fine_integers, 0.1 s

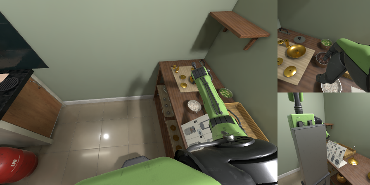R 516 -558 254, 36 -7 -93, -18 -98 0, 29, tips 15 16 124, 15 77 125, 6 43 74, -10 40 66. Base. Head -14 54. Camera 116 -18 845, 57 -14 -81, -24 -97 0
51576,-55751,25375,30419,-2687,5705,2900,1479,1631,12424,1499,7720,12519,621,4343,7402,-1018,4011,6566,0,0,0,-2425,9426

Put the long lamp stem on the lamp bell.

51896,-55742,25213,30448,-2682,5663,2924,1485,1607,12425,1499,7734,12520,621,4364,7324,-1023,4086,6503,3326,-34,-234,-2424,9424
